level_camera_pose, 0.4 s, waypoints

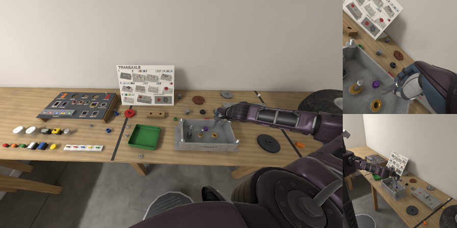R 253 506 379, 0 100 0, -1 0 100, 9, tips 12 28 105, 20 51 105, 5 48 105, -9 35 48, -18 35 43. Base. Head -20 50. Camera 671, 0 77 64, 100 0 0
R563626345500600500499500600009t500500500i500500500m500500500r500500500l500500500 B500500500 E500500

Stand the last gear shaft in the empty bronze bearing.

R567632338500600500502500600000t502507498i499496499m500498499l500499501
